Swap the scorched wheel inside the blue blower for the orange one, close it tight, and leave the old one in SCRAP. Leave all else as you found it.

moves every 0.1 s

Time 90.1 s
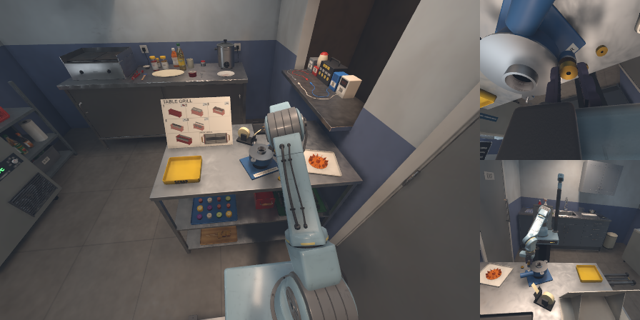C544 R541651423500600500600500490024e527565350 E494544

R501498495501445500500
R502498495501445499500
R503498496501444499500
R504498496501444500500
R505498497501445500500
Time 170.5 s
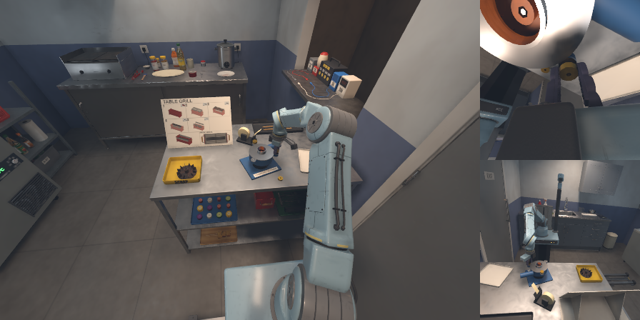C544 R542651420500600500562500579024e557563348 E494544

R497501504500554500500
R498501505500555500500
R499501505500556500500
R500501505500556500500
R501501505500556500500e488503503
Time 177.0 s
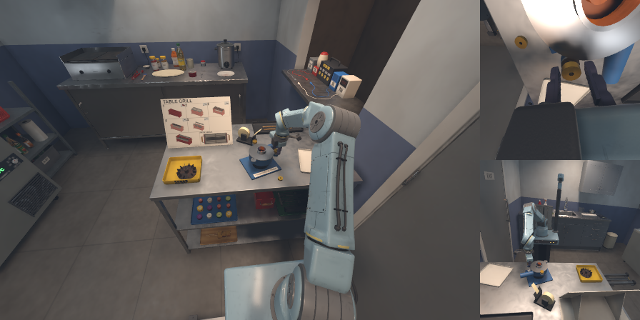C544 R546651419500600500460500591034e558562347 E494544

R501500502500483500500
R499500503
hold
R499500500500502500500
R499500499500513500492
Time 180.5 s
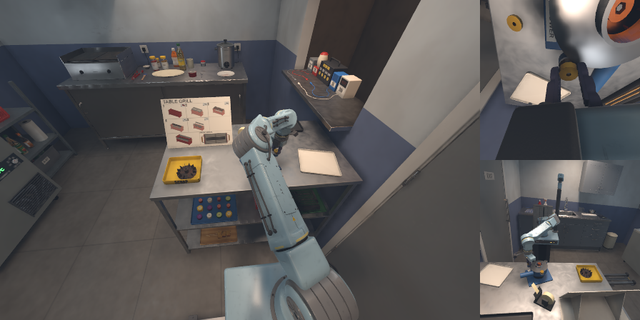C544 R546652420500600500437500577024e505581353 E494544

R499501499500509500500e493509501
hold
R500501500
R500501500500499500510
hold
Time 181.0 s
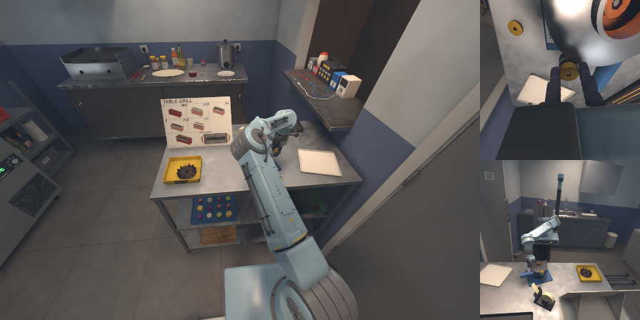C544 R546652420500600500440500580031e503583353 E494544

R500501500500500500500
hold
hold
R501500500500494500500
R503500500500486500500
R504500501500474500500
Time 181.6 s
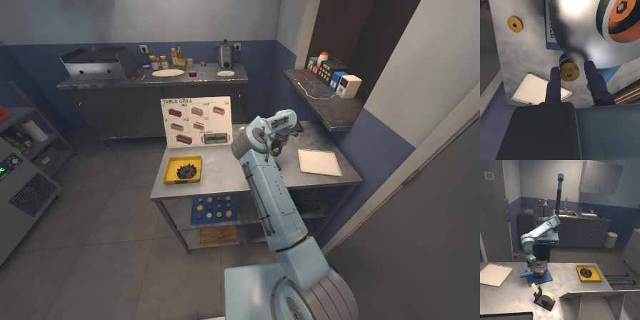C544 R547652420500600500432500573034e504582353 E494544

R504500503500461500500
R504499505500452500500
R503499507500448500500
R501499508500445500500
R499500508500445500500
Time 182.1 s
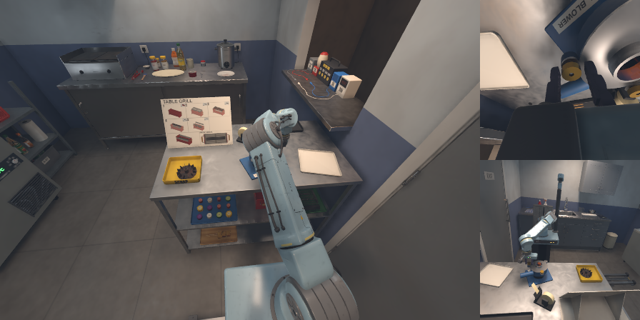C544 R548652423500600500400500492034e514575354 E494544

R498500507500446500500
R497500506500445500500
R495499505500445500500
R494500504500445500500
R493500503500444500500
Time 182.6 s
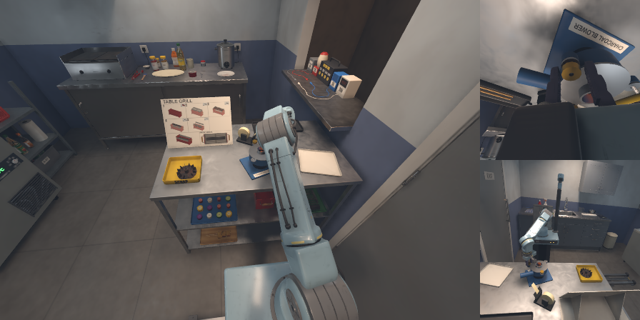C544 R546652426500600500456500410034e523571354 E494544

R493500502500445500500
R492499500500444500500
R493500498500445500500
R493501497500446499500
R494500496500446499500
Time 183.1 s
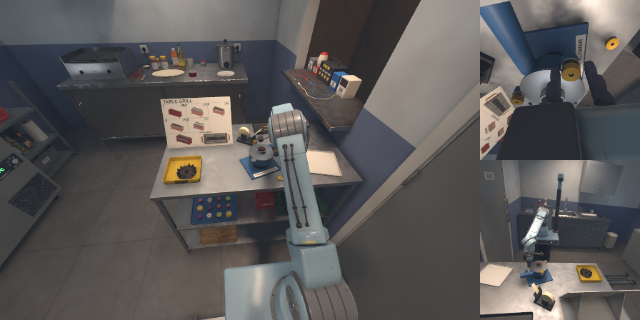C544 R542652426500600500556500417034e530567352 E494544

R495499494500445500500
R497500493500445500500
R498500493500445500500
R499500493500444499500
R501500493500446499500
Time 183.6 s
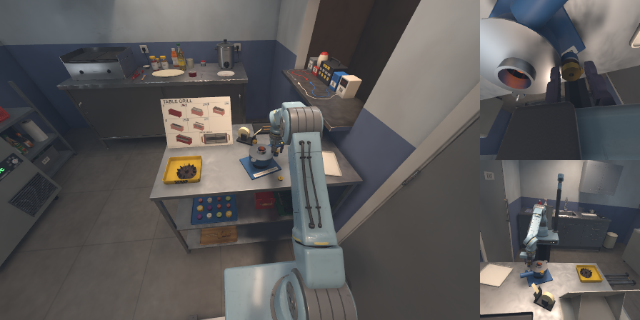C544 R541652422500600500600500509034e538563350 E494544

R502500493500446500500
R504500493500445500500
R505500494500446500500
R506500496500445500500
R507500497500444499500
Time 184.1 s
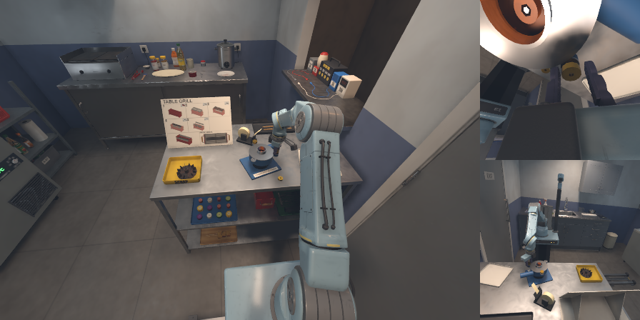C544 R543652419500600500542500591034e549560348 E494544

R507500498500446499500
R507500500500448500500
R507500501500455500500
R505500502500465500485
R501500502500479500500
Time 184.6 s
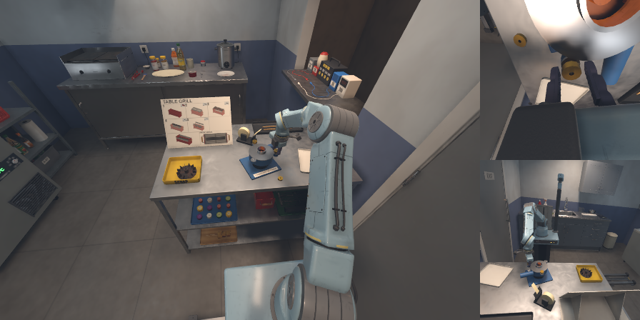C544 R546652419500600500456500590034e557562347 E494544

R500501503500492500500
R499500502
hold
R499500500500509500500
R498500499500522500493
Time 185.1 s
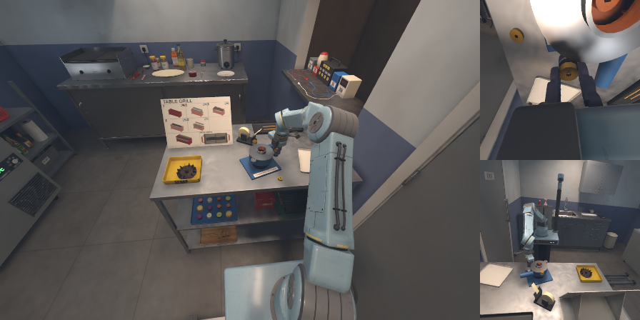C544 R546652420500600500454500589024e557563348 E494544

R496500499500536500504
R495500499500546501500
R495500500500551501500
R495500501500553500500
R495500502500555500500
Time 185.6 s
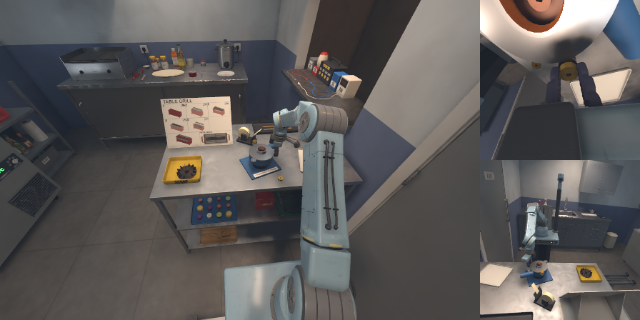C544 R543652420500600500538500593024e549561348 E494544

R495500504500556500500
R496500505500557500500
R497500506500557501500
R498500506500558501500
R500500506500557500500
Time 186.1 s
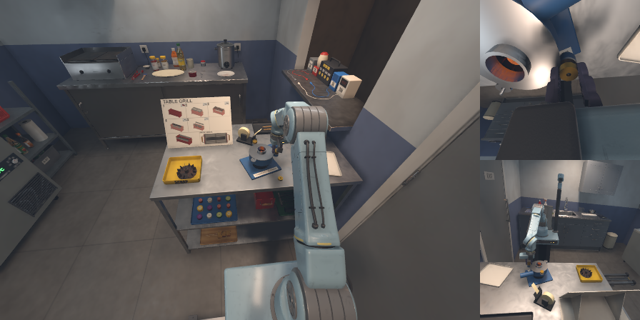C544 R541652422500600500600500510024e539562350 E494544

R501500506500558500500
R502500506500558501500
R503500505500557501500
R505501505500558500500
R505501504500558500500
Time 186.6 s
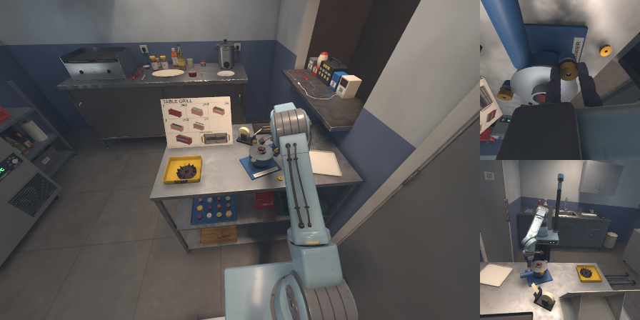C544 R543652425500600500553500415024e530567352 E494544

R506501502500557500500
R506501501500557500500
R506501500501558500500
R506501498501557500500
R505501497500557501500e482509501
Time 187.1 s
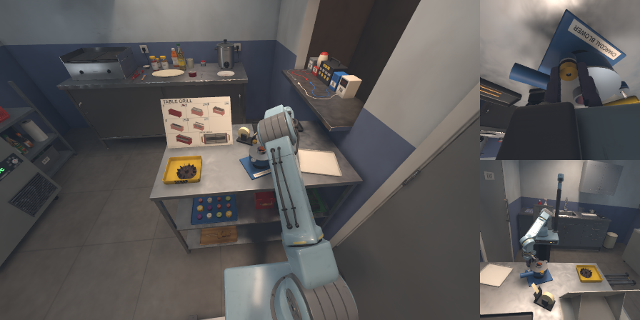C544 R546652425500600500449500414024e522571353 E494544

R504501496500558500500e481510501
R503501495500557500500e483509500
R502501495500558500500
R501501494500558500500
R500501495500555500500
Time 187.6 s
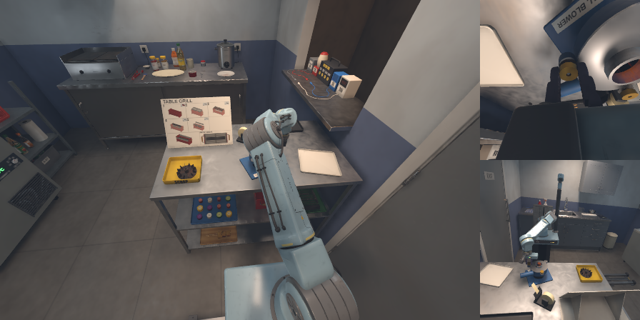C544 R547652422500600500400500506024e512576353 E494544

R499501496500547500500
R499501497500535500500
R499501498500526500500
R499501499500517500500
R500501499500508500500
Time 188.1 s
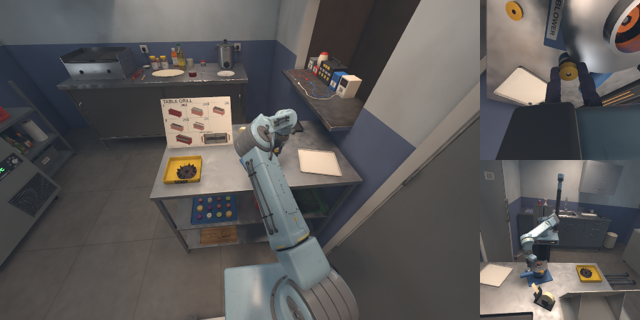C544 R547652421500600500422500562024e506580353 E494544

R500501500
hold
hold
R500501500500501500510
hold
hold
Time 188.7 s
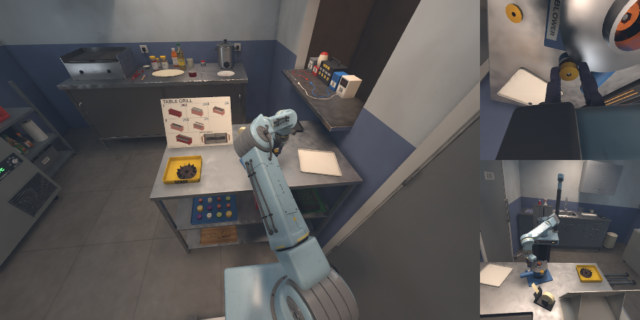C544 R547652421500600500423500564031e506580353 E494544

hold
R500495500500498500500
R501482498500491500500
R502476496500480500500
R501486493500465500500
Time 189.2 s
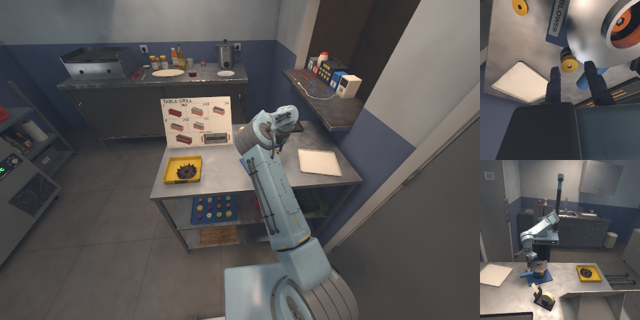C544 R547646420500600500414500551034e508575352 E494544

R500501491500454500500
R499508490500450500500
R500511489500449500500
R499512489500449500500
R499512488500449500500
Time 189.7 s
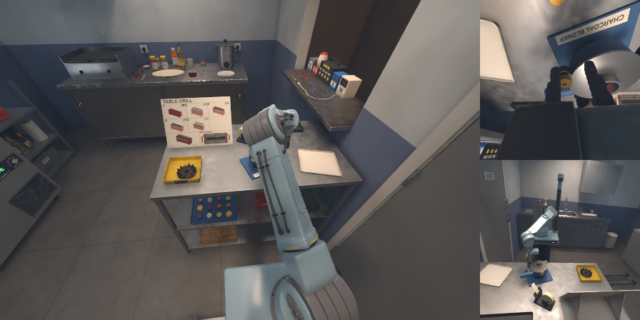C544 R547650414500600500408500462034e513565348 E494544

R500511488500449500500
R500511489500450500500
R499512489500449499500
R499511489500449499500
R499512489500449500500
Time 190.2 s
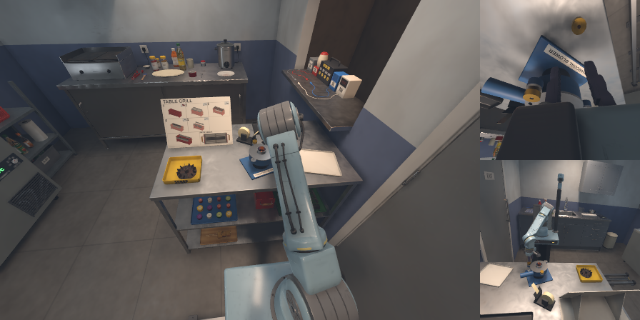C544 R547656408500600500480500402034e522558345 E494544

R500512489500450500500
R499511489500450500500
R499511489499450499500
R500512488499450499500
R499512489500451500500
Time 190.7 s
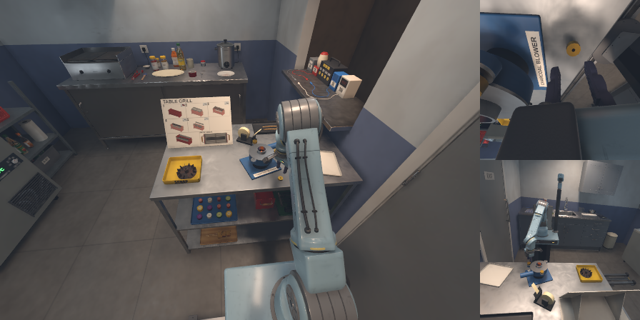C544 R546663401500600500569500428034e533555344 E494544

R499511490500452500500
R500512492500460500500
R500515494500476500500
R500514497500490500500
R499508499500497500500
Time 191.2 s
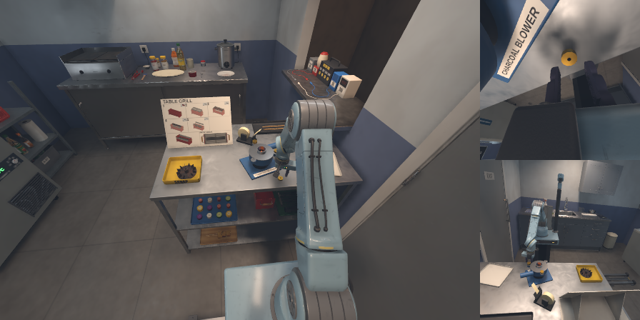C544 R546670398500600500598500479034e540556345 E494544

hold
hold
hold
hold
R500503500500504500500
R501507501500508500500
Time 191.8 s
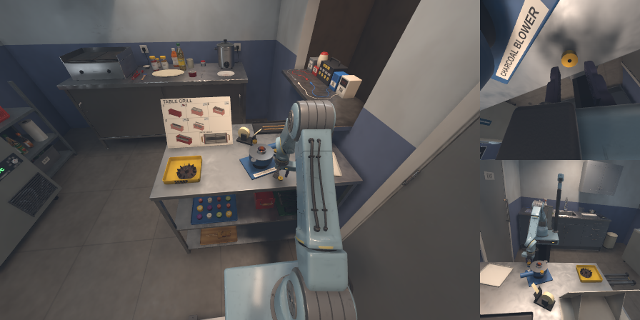C544 R546671398500600500597500477034e540557346 E494544

R501509501500509500500
R500510501500509500500
R499512501
R500514501500502500484
R502510500
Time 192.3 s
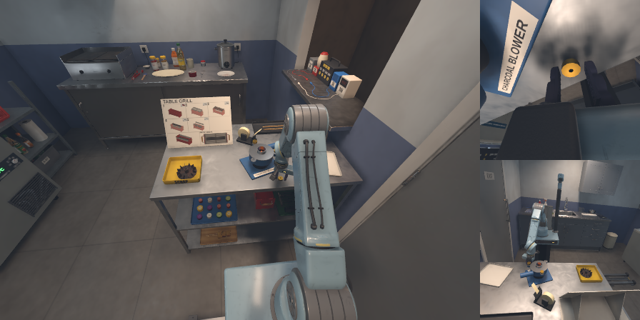C544 R546677398500600500594500466034e539561349 E494544

R503502499
hold
hold
hold
R499484500500499500493
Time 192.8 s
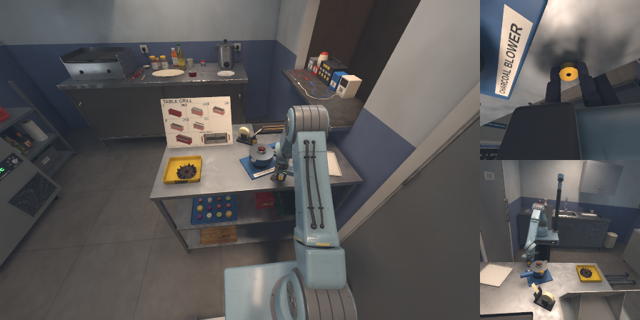C544 R547678398500600500594500466024e540561349 E494544

R498469500500496500504
R495467501500478500500
R491472503500459500500
R489475505500449499500
R487476504500447499500
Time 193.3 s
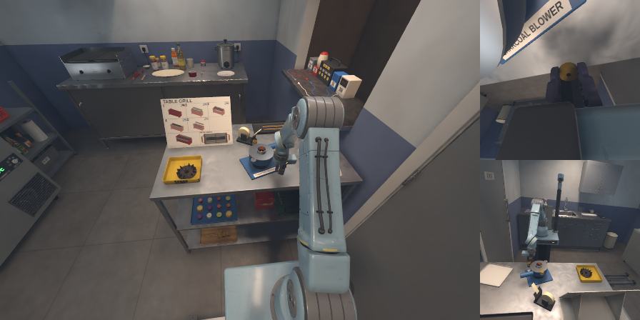C544 R543662399500600500598500518024e543552342 E494544

R486475504500446500500
R487476504500446500500
R488477504500447500500
R487479504500447500500
R487480505500446500500
